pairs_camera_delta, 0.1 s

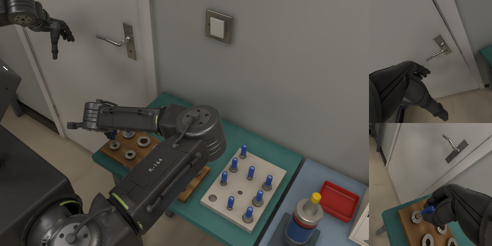R -222 34 1029, 0 68 73, 8 -73 68, 7, tips 12 28 104, 21 47 105, 5 48 105, -9 36 47, -19 36 42. L -372 -232 1028, 0 70 72, -25 69 -68, 81, tips 13 10 103, 18 -89 104, 3 -90 105, -11 -90 102, -24 -88 86. Base. Camera 846, 0 -69 -72

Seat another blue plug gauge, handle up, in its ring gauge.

R: position x=+0 y=+5 z=+5 rotation rx=+1.1 ry=-0.1 rz=+0.1 grip=-7 thumb thumb_x=+1 thumb_y=+12 thumb_z=-4 index index_x=-3 index_y=-6 index_z=-3 middle middle_x=+0 middle_y=-7 middle_z=-3 ring ring_x=+0 ring_y=+0 ring_z=+0 little little_x=+0 little_y=+0 little_z=+0 | L: position x=+0 y=+0 z=+0 rotation rx=+0.0 ry=+0.0 rz=+0.0 | base forward=+0 left=+0 turn_left=+0.0
